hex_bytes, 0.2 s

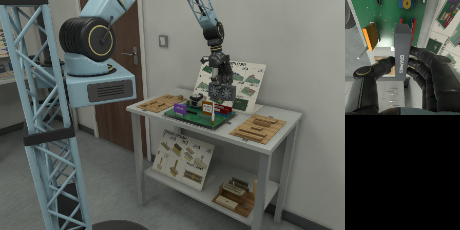R 257 382 1351, 19 98 -9, 62 -5 78, 26, tips 0 -28 175, 30 21 177, 0 21 178, -30 21 178. Base. Camera 570, -1 38 93, 100 2 0

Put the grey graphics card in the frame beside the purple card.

A726DF777800800800EE0800800800800800800800800800800800800800800800
